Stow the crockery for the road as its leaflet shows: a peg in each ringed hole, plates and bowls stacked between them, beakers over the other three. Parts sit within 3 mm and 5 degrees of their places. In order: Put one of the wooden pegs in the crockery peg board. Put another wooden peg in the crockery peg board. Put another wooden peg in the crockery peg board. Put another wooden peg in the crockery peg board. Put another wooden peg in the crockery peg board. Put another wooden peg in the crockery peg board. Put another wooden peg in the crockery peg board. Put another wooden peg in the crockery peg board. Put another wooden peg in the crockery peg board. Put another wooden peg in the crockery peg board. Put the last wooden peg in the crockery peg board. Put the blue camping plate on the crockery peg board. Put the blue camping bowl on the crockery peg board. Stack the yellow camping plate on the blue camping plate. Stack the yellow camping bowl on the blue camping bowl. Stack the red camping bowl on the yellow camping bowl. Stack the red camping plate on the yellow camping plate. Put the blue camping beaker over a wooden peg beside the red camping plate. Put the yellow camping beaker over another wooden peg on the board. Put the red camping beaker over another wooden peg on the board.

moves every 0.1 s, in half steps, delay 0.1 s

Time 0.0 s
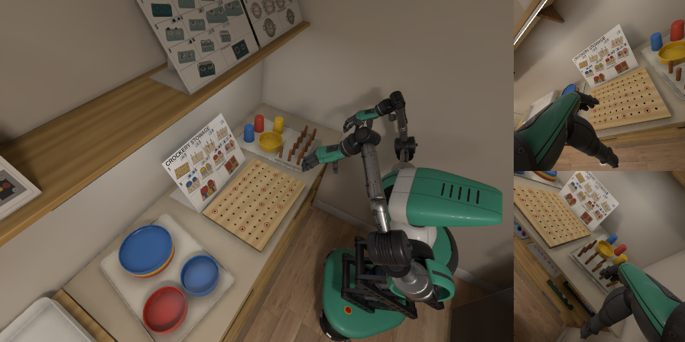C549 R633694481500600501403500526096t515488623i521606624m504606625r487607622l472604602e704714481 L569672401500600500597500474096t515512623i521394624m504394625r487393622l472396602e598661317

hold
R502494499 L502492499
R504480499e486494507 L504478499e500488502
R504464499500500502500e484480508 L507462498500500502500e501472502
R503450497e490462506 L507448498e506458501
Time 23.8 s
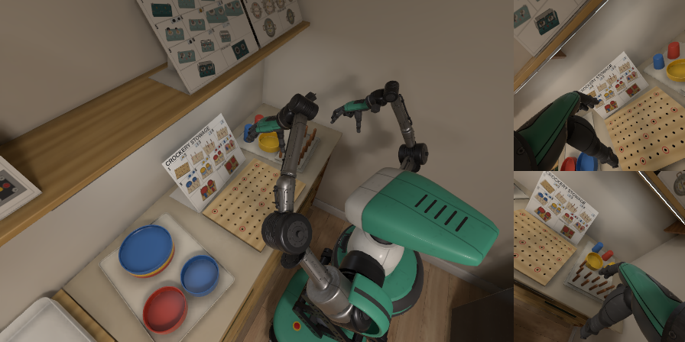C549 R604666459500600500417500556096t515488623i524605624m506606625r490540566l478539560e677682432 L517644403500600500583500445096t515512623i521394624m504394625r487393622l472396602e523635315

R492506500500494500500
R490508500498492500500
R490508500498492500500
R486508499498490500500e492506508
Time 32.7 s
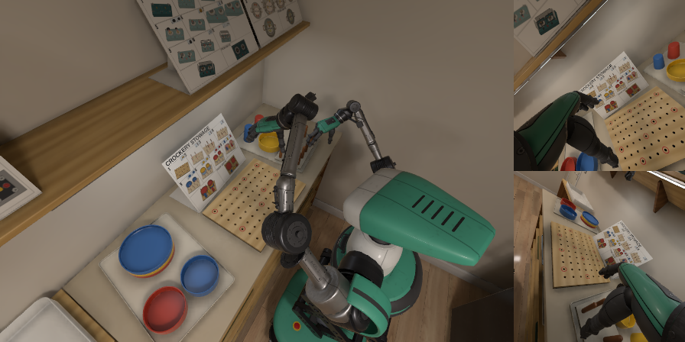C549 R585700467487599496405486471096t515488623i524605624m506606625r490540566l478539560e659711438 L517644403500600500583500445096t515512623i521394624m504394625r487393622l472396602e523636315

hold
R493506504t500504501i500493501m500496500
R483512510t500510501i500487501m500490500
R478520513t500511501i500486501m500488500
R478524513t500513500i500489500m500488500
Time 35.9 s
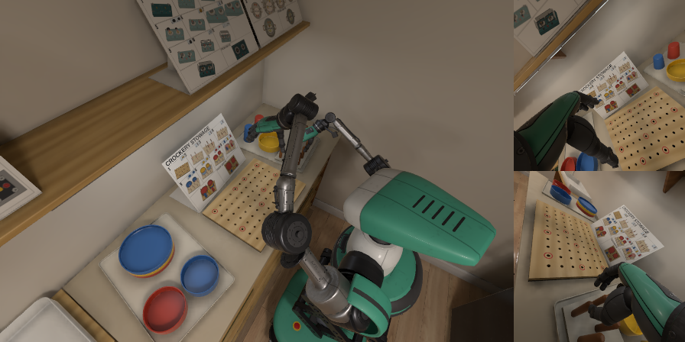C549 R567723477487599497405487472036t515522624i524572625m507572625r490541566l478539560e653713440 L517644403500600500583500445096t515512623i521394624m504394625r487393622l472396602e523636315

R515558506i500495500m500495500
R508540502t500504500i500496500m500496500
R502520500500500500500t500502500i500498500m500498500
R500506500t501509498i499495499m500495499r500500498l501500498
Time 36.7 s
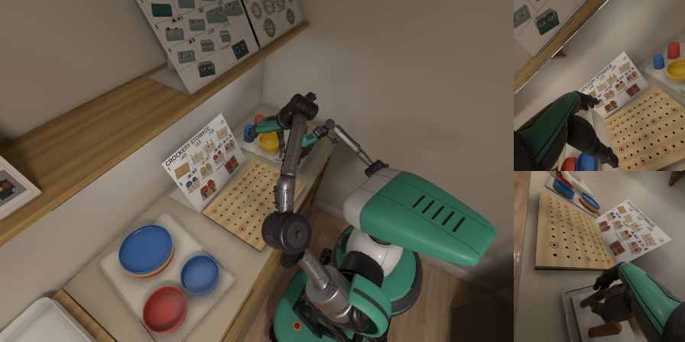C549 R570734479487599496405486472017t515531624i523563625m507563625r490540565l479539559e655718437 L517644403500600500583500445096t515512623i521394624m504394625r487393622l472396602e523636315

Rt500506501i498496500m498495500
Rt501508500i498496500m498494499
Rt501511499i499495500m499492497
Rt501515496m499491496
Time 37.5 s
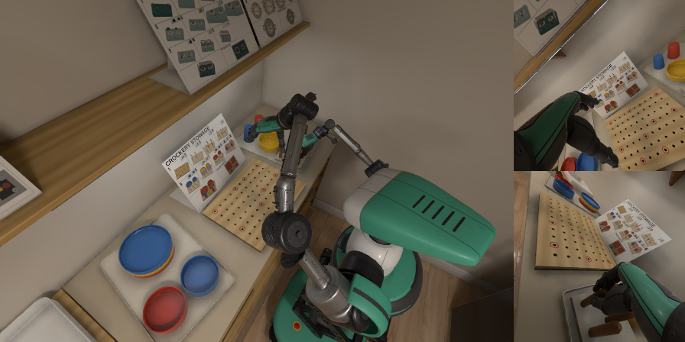C549 R570734479487599496405486472008t517537625i521560626m502560626r490540566l479539559e655717437 L517644403500600500583500445096t515512623i521394624m504394625r487393622l472396602e523636315

hold
hold
R500484500
R500470500
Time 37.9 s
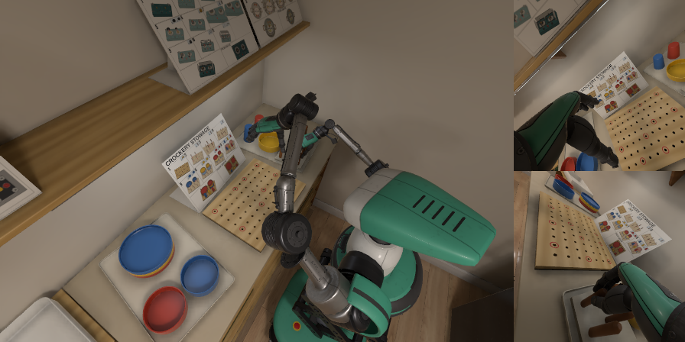C549 R570734479487599496405486472008t516538625i521560626m502562626r490540566l479539559e655717437 L517644403500600500583500445096t515512623i521394624m504394625r487393622l472396602e523636315

R498458500
R495458495
R471468476500502500500
R442480457
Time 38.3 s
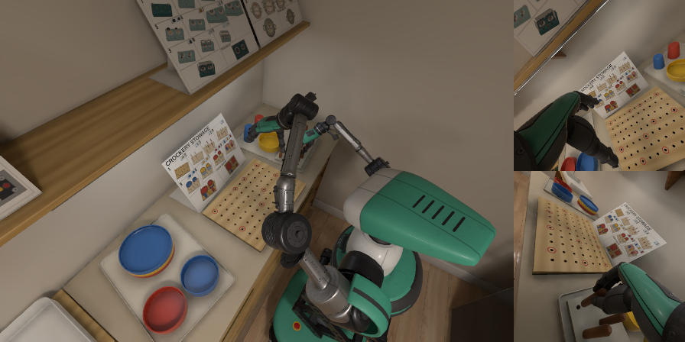C549 R570727478487599496405486472008t516538625i521560626m502562626r490540566l479539559e654715439 L517644403500600500583500445096t515512623i521394624m504394625r487393622l472396602e523636315

R419490442500504502500
R411492435500504502500
R406496430500504502500
R406496430500504502500
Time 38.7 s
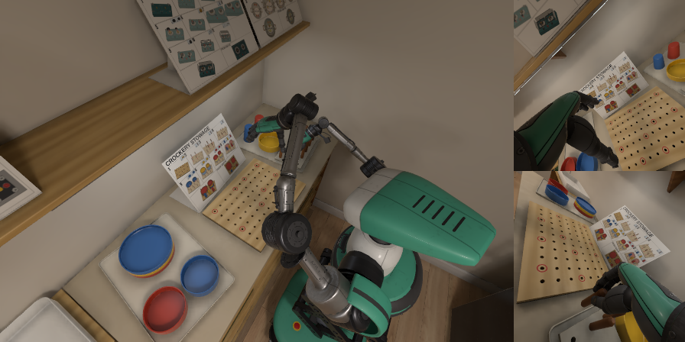C549 R555724467487599496404486475008t516538625i521560626m502562626r490540566l479539559e648715440 L517644403500600500583500445096t515512623i521394624m504394625r487393622l472396602e523636315

R406496428500504502500
R406494428500504502500
R404494428500504502500
R404496430501504502500
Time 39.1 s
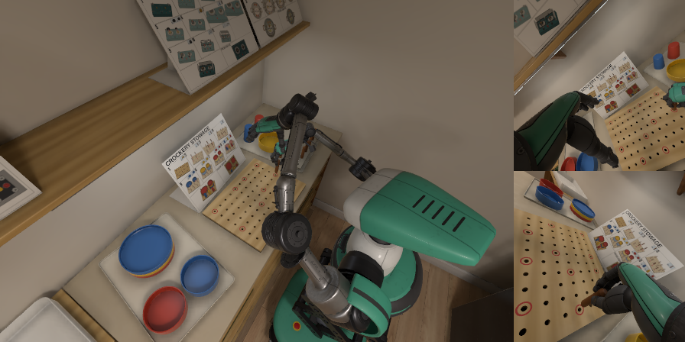C549 R535723453486599496404486478008t516538625i521560626m502562626r490540566l479539559e634718441 L517644403500600500583500445096t515512623i521394624m504394625r487393622l472396602e523636315

R406496430502504500500
R406496430500506500500
R406496428500506502500
R406496428501504502500
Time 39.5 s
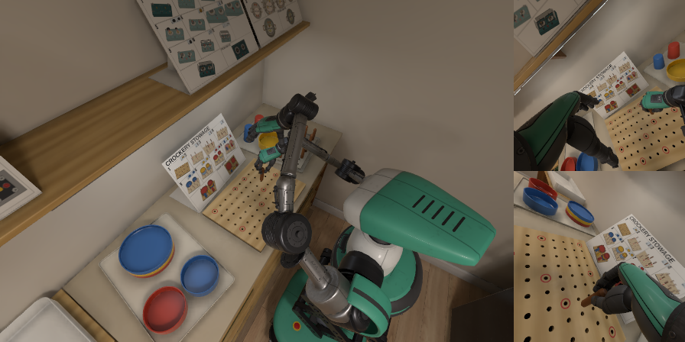C549 R515723438486599497403486481008t516538625i521560626m502562626r490540566l479539559e617720439 L517644403500600500583500445096t515512623i521394624m504394625r487393622l472396602e523636315

R408496430501504502500
R406496430500504502500
R406498430500506502500
R406498430
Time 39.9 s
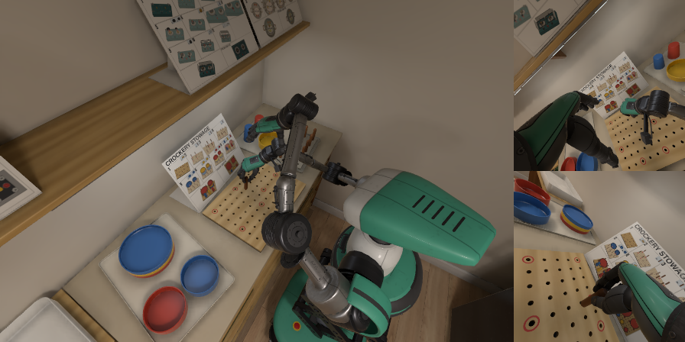C549 R496722424486599497402485484008t516538625i521560626m502562626r490540566l479539559e599718433 L517644403500600500583500445096t515512623i521394624m504394625r487393622l472396602e523636315

R408498429501504502500
R406496428501504502500
R406496430501506502500
R411502433
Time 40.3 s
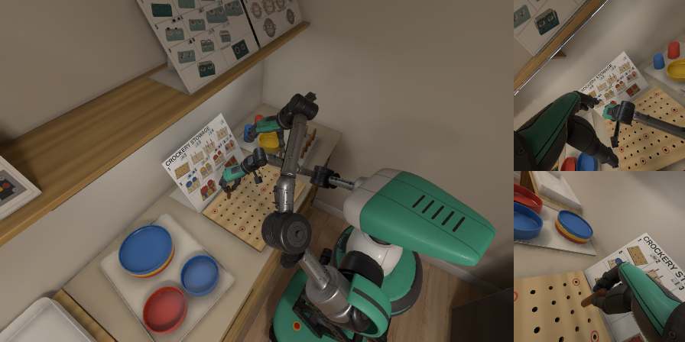C549 R476722409485599498402485487008t516538625i521560626m502562626r490540566l479539559e581714423 L517644403500600500583500445096t515512623i521394624m504394625r487393622l472396602e523636315

R434526449500504502500
R460546470
R482538488
hold
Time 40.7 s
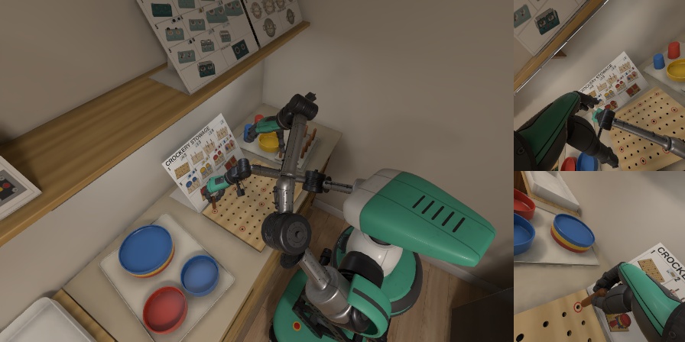C549 R462726398485599498402485489008t516538625i521560626m502562626r490540566l479539559e571710412 L517644403500600500583500445096t515512623i521394624m504394625r487393622l472396602e523636315

hold
hold
hold
hold
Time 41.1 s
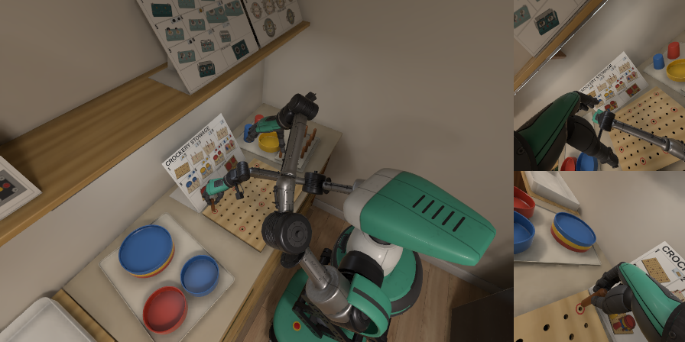C549 R461728398484599498402484489008t516538625i521560626m502562626r490540566l479539559e571710412 L517644403500600500583500445096t515512623i521394624m504394625r487393622l472396602e523636315

R503506505501500496500
R504510509500500492500
R502512507
R501510502499500498500
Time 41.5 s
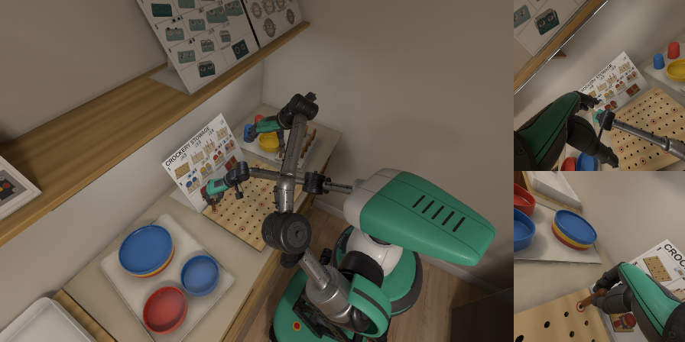C549 R462729399487599498401487489008t516538625i521560626m502562626r490540566l479539559e571710412 L517644403500600500583500445096t515512623i521394624m504394625r487393622l472396602e523636315

R500512500
R500514500
R500516498
R500514500
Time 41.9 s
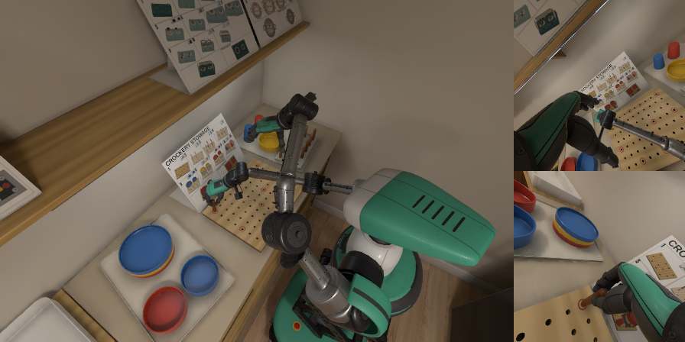C549 R462732399488599497401488489008t516538625i521560626m502562626r490540566l479539559e571711411 L517644403500600500583500445096t515512623i521394624m504394625r487393622l472396602e523636315

R500508500
hold
hold
hold
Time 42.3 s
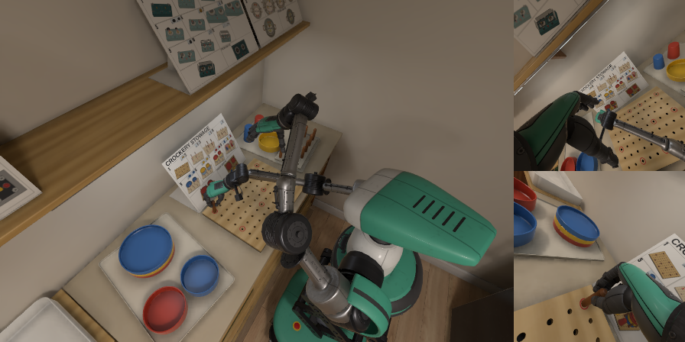C549 R462734399488599498401488489007t516539625i521560626m502562626r490540566l479539559e571712411 L517644403500600500583500445096t515512623i521394624m504394625r487393622l472396602e523636315

R500502500t497504498i499495498m501493497
R500500500t499501499i500498499m500497499
Rt501500500i500501500m500501500
Rt501500500i500502501
Ri500503500m500503500
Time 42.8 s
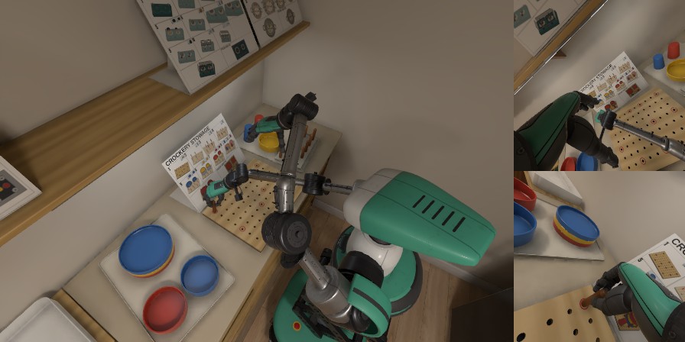C549 R462734399488599498401488489010t516536625i521560626m501562626r490540566l479539559e571711411 L517644403500600500583500445096t515512623i521394624m504394625r487393622l472396602e523636315

R502494500t499498500i499503500m500503500
R503462503t499494500i500506500m500506500
R507428506t499487499i501509500m502510500
R529428524t499487499i502509499m503511499
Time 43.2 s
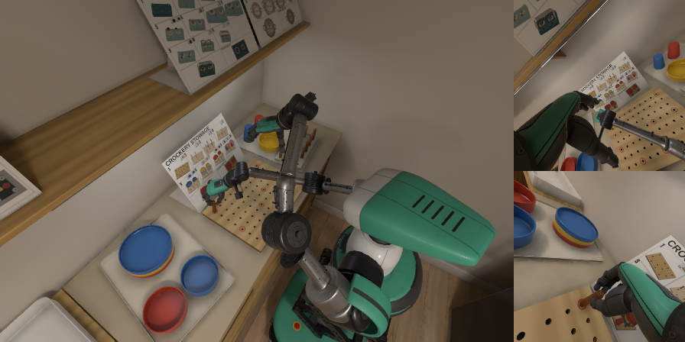C549 R462729400488599498401488489019t515533625i521566626m501568626r490540566l479539559e571710411 L517644403500600500583500445096t515512623i521394624m504394625r487393622l472396602e523636315

R553452546500498500500i502505499m503506499e533498549
R571480564500496500500m503501500
R577494572500494500500i501500500m502497500
R581502573
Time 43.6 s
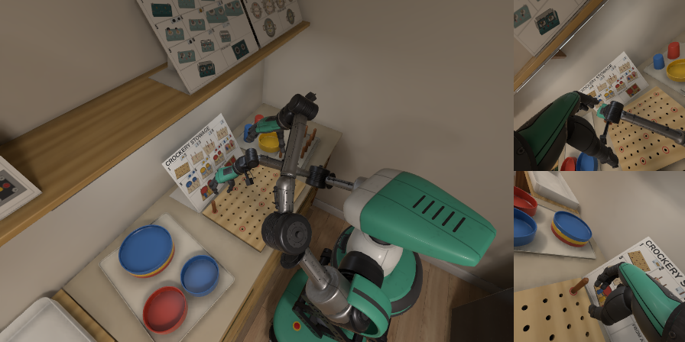C549 R473720410487599498402487488037t515522624i523572625m505575625r490540566l479539559e577709420 L517644403500600500583500445096t515512623i521394624m504394625r487393622l472396602e523636315

R582502571499496498500
R582502571499494498500
R581502573
R581502573500496500500
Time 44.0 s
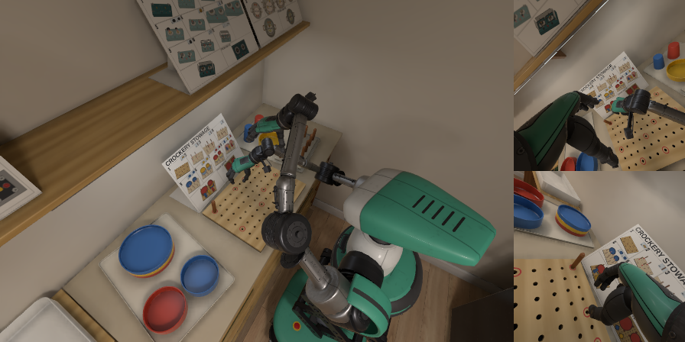C549 R490720425487599497402487484036t515521624i523572625m506573625r490540566l479539559e591715430 L517644403500600500583500445096t515512623i521394624m504394625r487393622l472396602e523636315

R581502573500496500500
R581502573498494500500
R581502573
R581500573500496500500
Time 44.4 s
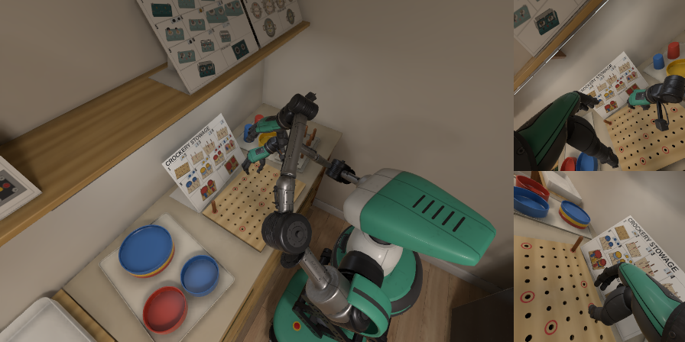C549 R507720440487599497403487481036t515521624i523572625m506573625r490540566l479539559e606717437 L517644403500600500583500445096t515512623i521394624m504394625r487393622l472396602e523636315

R581500573500496500500
R582502571500494500500
R582502571
R579500573500496500500
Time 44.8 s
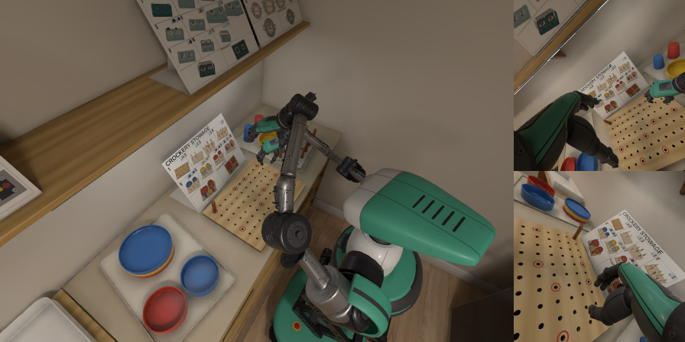C549 R524721455486599497403486478036t515521624i523572625m506573625r490540566l479539559e620717441 L517644403500600500583500445096t515512623i521394624m504394625r487393622l472396602e523636315

R579500573
R580502571499496498500
R580502571500496498500
R581500573500496500500
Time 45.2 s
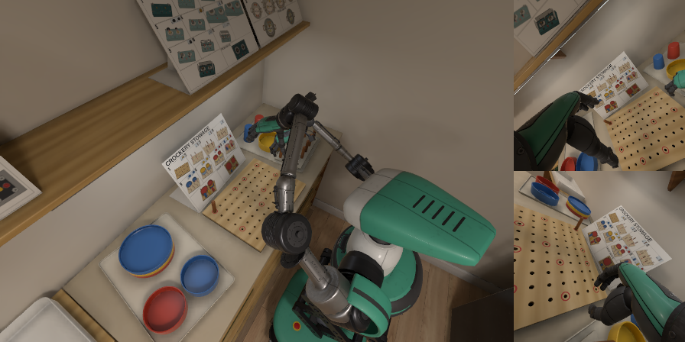C549 R541721470487599496404486476036t515521624i523572625m506573625r490540566l479539559e631715443 L517644403500600500583500445096t515512623i521394624m504394625r487393622l472396602e523636315

R578502570500496500500
R565510557500496500500
R546518540
R525514523
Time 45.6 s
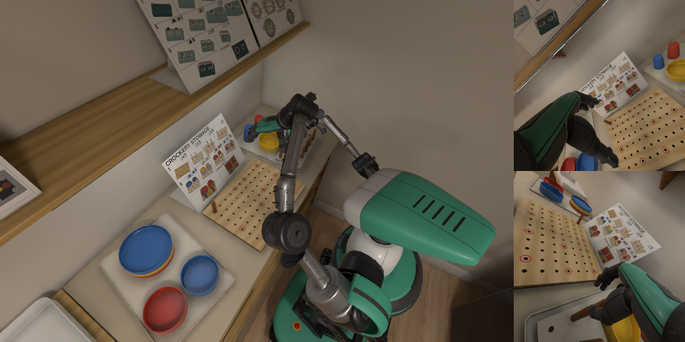C549 R556722483486599496405485473036t515521624i523572625m506573625r490540566l479539559e639712444 L517644404500600500583500445096t515512623i521394624m504394625r487393622l472396602e523636315

hold
hold
hold
R502526500t500505500i500495500m500495500
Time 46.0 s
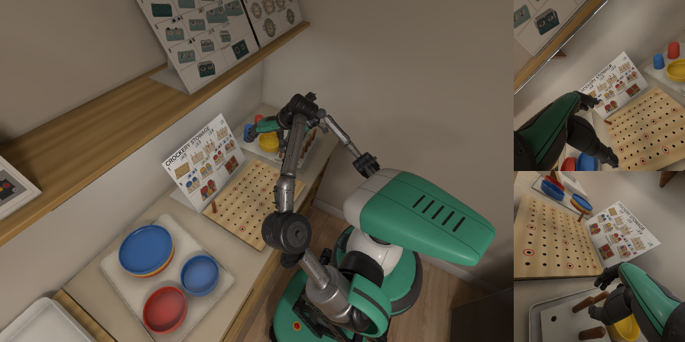C549 R558723485486599496405486473036t515521624i523572625m506573625r490540566l479539559e640712443 L517644403500600500583500445096t515512623i521394624m504394625r487393622l472396602e523636315

R503552503
R504556501500498500500t500505500i500495500m500495500
R502540500t500501500i500499500m501500500
R500520500t501506499i500497499m500497499r500500499
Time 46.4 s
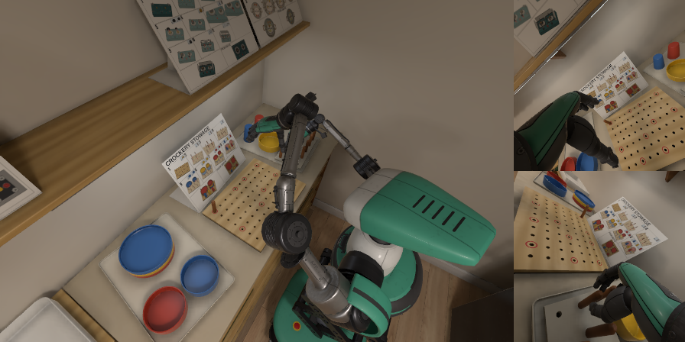C549 R558732486486599496405486472026t515526624i523567626m506568625r490540566l479539559e641715442 L517644404500600500583500445096t515512623i521394624m504394625r487393622l472396602e523636315

Rt500502500i500498500m500498500r499500500
Rt501505498i500497499m500497499
Rt501512497i499494499m500494499r500500498l500500498
Rt500505500i498496500m498496500r500500501l500499500
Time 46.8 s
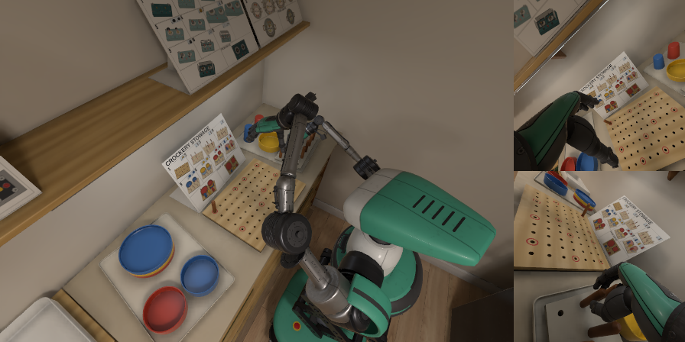C549 R558734486486599496405486472019t515531623i523564625m506565625r490540566l479539559e641716442 L517644403500600500583500445096t515512623i521394624m504394625r487393622l472396602e523636315

Rt500506501i498496500m498495500r500500501l500500501
Rt499503502i498496500m498495501
Rt498504501m498495500
Rt498506500i499496500m499495500
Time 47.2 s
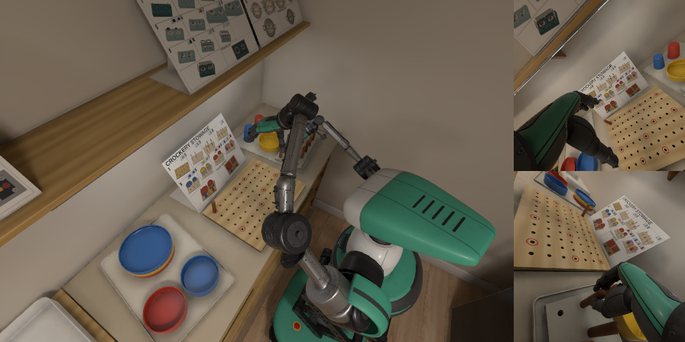C549 R558734486486599496405486472012t516534625i521560625m504562626r490540566l478539560e641716442 L517644403500600500583500445096t515512623i521394624m504394625r487393622l472396602e523636315

Rt498511498i500496500m499494498
Rt500517495i501496500
Rt500518495i501494499
R500502500
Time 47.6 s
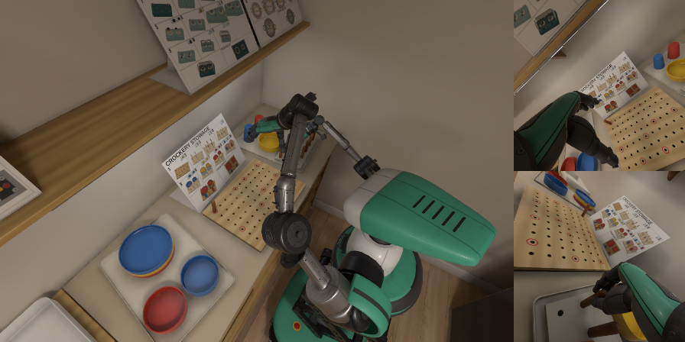C549 R558734486487599496405486472008t515538625i522558626m501562627r490540566l478539560e641716442 L517644403500600500583500445096t515512623i521394624m504394625r487393622l472396602e523636315

hold
Rt497503497
Rt496500498i499496499
Rt495498498i499497499
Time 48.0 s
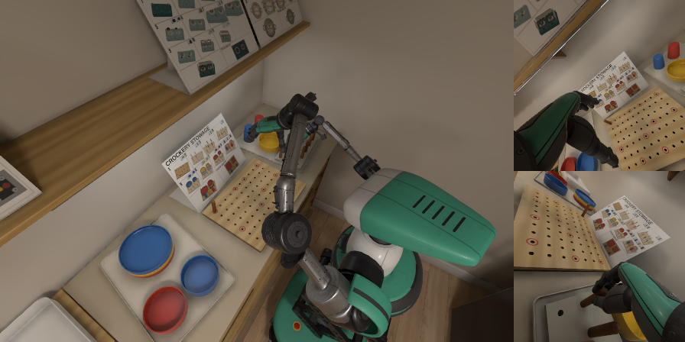C549 R558734486486599496405486472006t514538625i522556626m501563627r490540566l478539560e641716442 L517644403500600500583500445096t515512623i521394624m504394625r487393622l472396602e523636315

Rt497505496i500499500
Rt500513495i500502501
R500492500t502519493
R500478500
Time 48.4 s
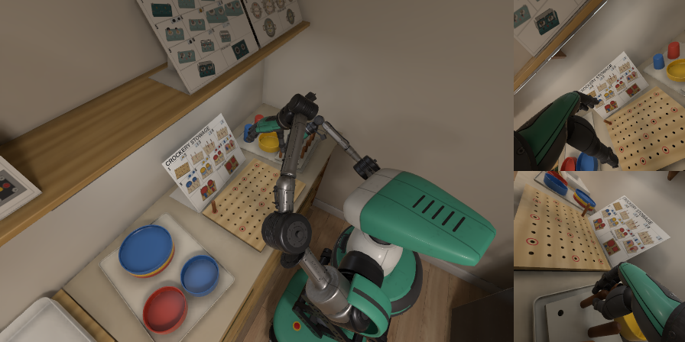C549 R558734486487599496405486472007t513537623i522556626m501562627r490540566l478539560e641716442 L517644403500600500583500445096t515512623i521394624m504394625r487393622l472396602e523636315

R500464500e500482508
R500456498t499511496i500497499m502490496
R486460488500502500500t498509497m502489496
R460474470t498508497
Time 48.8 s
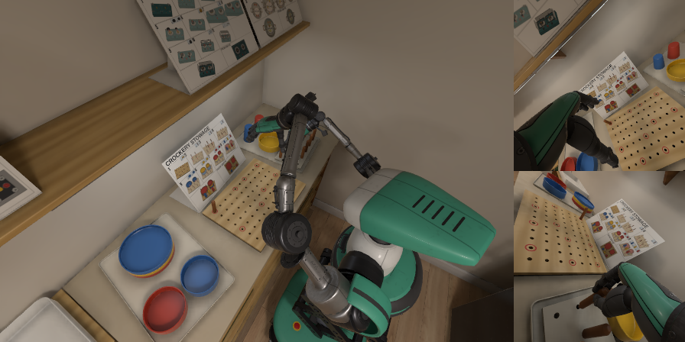C549 R558727486487599496405486472005t514542622i522558627m500565628r490540566l478539560e641713443 L517644403500600500583500445096t515512623i521394624m504394625r487393622l472396602e523636315

R435486454500504500500i499498500
R419492442500506500500i499499500
R412494438500506500500
R411494435500506502500
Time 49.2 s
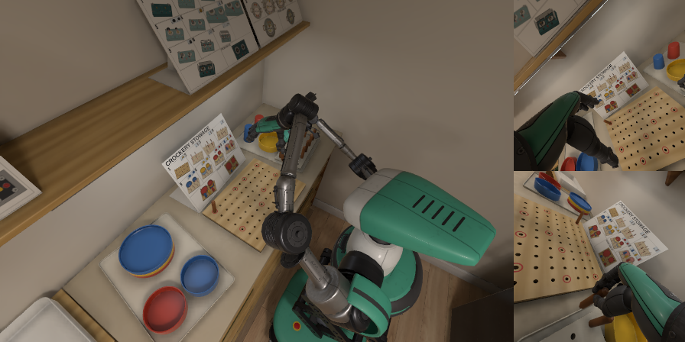C549 R544724476487599497404486476005t514542622i522557627m500565628r490540566l478539560e635714443 L517644403500600500583500445096t515512623i521394624m504394625r487393622l472396602e523636315

R413494436500506502500
R413496436500506502500
R413496436500506502500
R413496436501506502500
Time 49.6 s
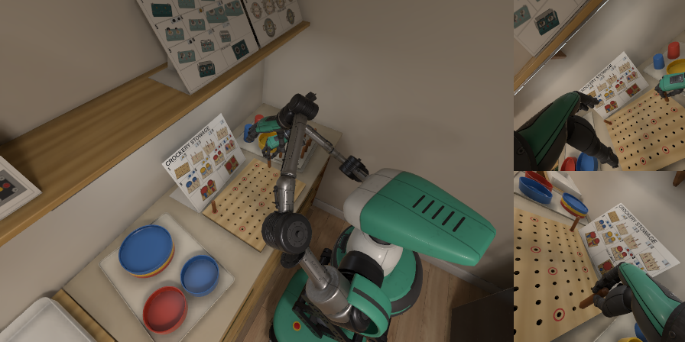C549 R525723462486599497403486480005t514542622i522558627m500565628r490540566l478539560e624716442 L517644403500600500583500445096t515512623i521394624m504394625r487393622l472396602e523636315

R413494436502506500500
R413494436500506500500
R413496436500506502500
R413498436501506502500
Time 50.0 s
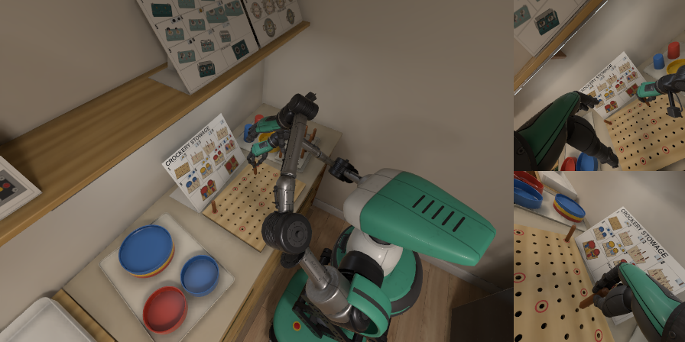C549 R507723449486599497402486484005t514542622i522558627m500565628r490540566l478539560e610717439 L517644403500600500583500445096t515512623i521394624m504394625r487393622l472396602e523636315

R413496436501506502500
R413496436501506502500
R428512448500506502500
R455538466
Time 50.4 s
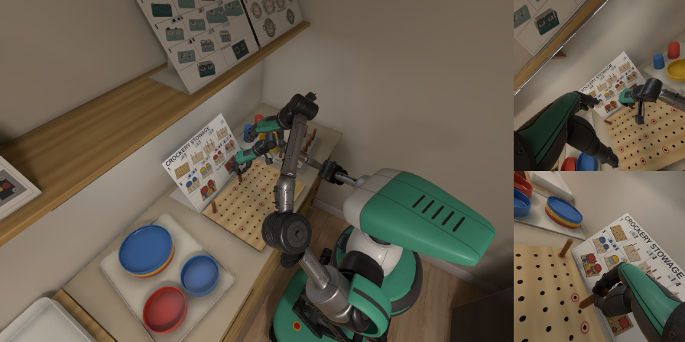C549 R488722435485599498402485488005t514542622i522558627m500565628r490540566l478539560e595715433 L517644403500600500583500445096t515512623i521394624m504394625r487393622l472396602e523636315

R479544485
R493526496
hold
hold
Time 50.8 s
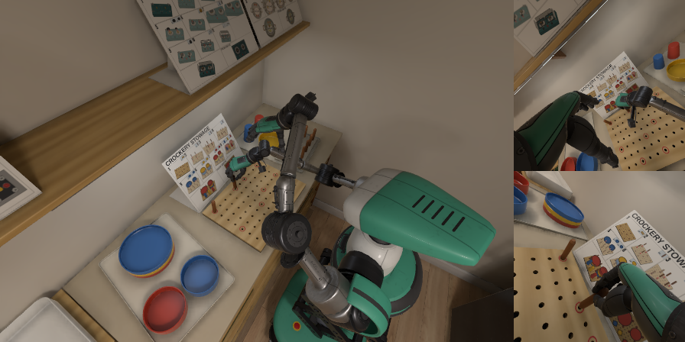C549 R484729432484599498402484489005t514542622i522558627m500565628r490540566l478539560e591717429 L517644404500600500583500445096t515512623i521394624m504394625r487393622l472396602e523636315

hold
R504502499504500507500
R509504498507500512500
R511504497507500514500
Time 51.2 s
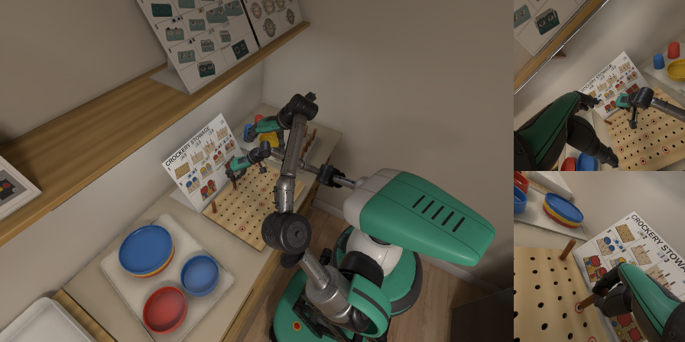C549 R484729432481598500402481489005t514542622i522558627m500565628r490540566l478539560e592718429 L517644403500600500583500445096t515512623i521394624m504394625r487393622l472396602e523636315

R511502498507500512500
R507502498504500507500
hold
hold
